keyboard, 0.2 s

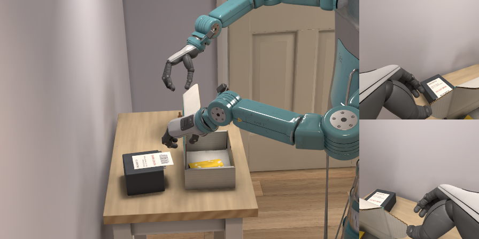R -34 774 1753, 2 82 -58, -100 1 -3, 30, tips 15 24 124, 21 69 126, 4 69 125. L -24 776 1396, 0 82 57, 100 -1 1, 30, tips 15 -25 125, 21 -69 125, 4 -70 125. Base. Camera 1798, -2 45 89, 100 4 0

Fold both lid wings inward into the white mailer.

R> a1 x1
